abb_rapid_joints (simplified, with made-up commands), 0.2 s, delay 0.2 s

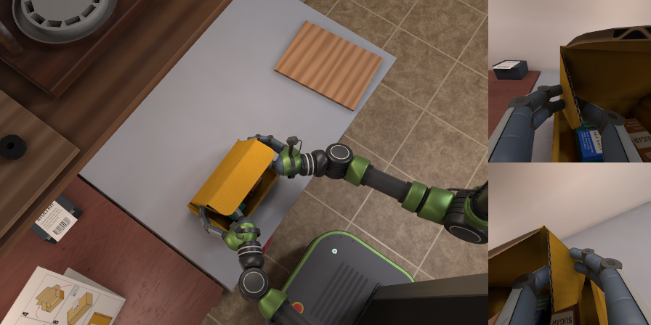R joints -5 -16 97 110 -41 2, 554 -103 898, 98 12 -18, 5 -93 -36, 0, tips 0 -7 142, 12 8 146, -12 13 145. L joints -6 -18 101 84 -41 5, 543 98 889, 98 -12 -18, -13 -99 -3, 0, tips 0 3 141, 12 -17 146, -12 -12 144. Torso joints 637. Base. Camera 330 244 1994, 18 -26 -95, -81 -59 0
T_ROB_R: MoveAbsJ [-5.4,-16.4,96.6,110.0,-41.3,1.8], v10, fine, tool0;
T_ROB_R: g_MoveTo 0.0;
T_ROB_R: Set_thumb [0.0,-6.5,142.0];
T_ROB_R: Set_index [11.5,7.6,146.3];
T_ROB_R: Set_middle [-11.5,12.7,144.8];
T_ROB_L: MoveAbsJ [-5.8,-18.0,101.0,84.2,-41.3,4.9], v10, fine, tool0;
T_ROB_L: g_MoveTo 0.2;
T_ROB_L: Set_thumb [0.0,2.8,141.5];
T_ROB_L: Set_index [11.5,-17.1,146.3];
T_ROB_L: Set_middle [-11.5,-12.0,144.3];
Set_torso [636.6];
Set_base [0.0,0.0,0.0];

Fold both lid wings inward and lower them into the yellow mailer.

T_ROB_R: MoveAbsJ [-1.0,-14.7,86.1,111.7,-56.5,-23.0], v300, fine, tool0;
T_ROB_R: Set_thumb [0.0,5.3,135.2];
T_ROB_R: Set_index [11.5,-11.3,137.8];
T_ROB_R: Set_middle [-11.5,-0.2,140.0];
T_ROB_L: MoveAbsJ [-2.1,-16.4,87.7,106.3,-52.0,-26.7], v500, fine, tool0;
T_ROB_L: g_MoveTo 0.0;
T_ROB_L: Set_thumb [0.0,-9.1,133.9];
T_ROB_L: Set_index [11.5,4.9,138.8];
T_ROB_L: Set_middle [-11.5,-0.1,139.2];
Set_base [0.1,0.1,0.0];
